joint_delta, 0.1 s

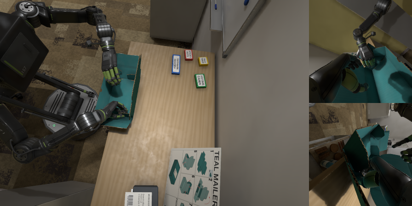R joints 58 35 -49 88 78 -62 -85, 599 -114 839, 69 7 -72, -25 96 -14, 0, tips 15 40 124, 21 53 126, 5 51 123, -11 48 120, -28 49 109. L joints 68 35 -52 100 84 -56 -35, 536 25 955, 43 -28 -86, -6 94 -34, 60, tips 15 -9 124, 21 -84 125, 4 -85 125, -13 -85 121, -28 -88 109. Torso joints 295. Base. Camera 792 -352 1689, -5 37 -93, 97 22 4

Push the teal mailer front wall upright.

R494493491481498499488501t506541475i497473486m500493497r500498499l500501500 L427552518628475557546499t500501500i500500500m500500500r500500500l500501500 B500500500
